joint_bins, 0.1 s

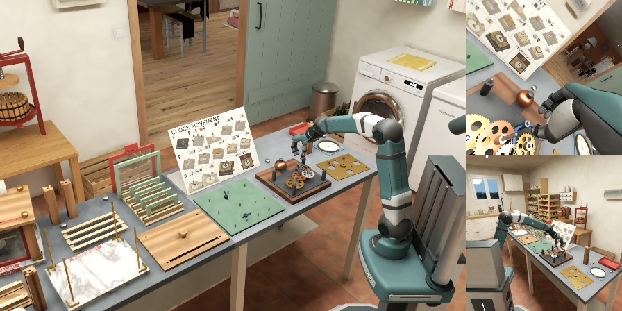R joints 63 16 102 25 -6, 328 -505 131, -5 -3 -100, 53 -85 0, 24, tips 15 27 124, 21 66 125, 4 67 125. Torso joints 471. Base. Camera 703 1196 1186, -4 -85 -53, -100 2 3

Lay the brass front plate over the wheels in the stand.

129 127 124 134 133 66 128 128 128 128 128 128 128 128 128 128 128 128 128
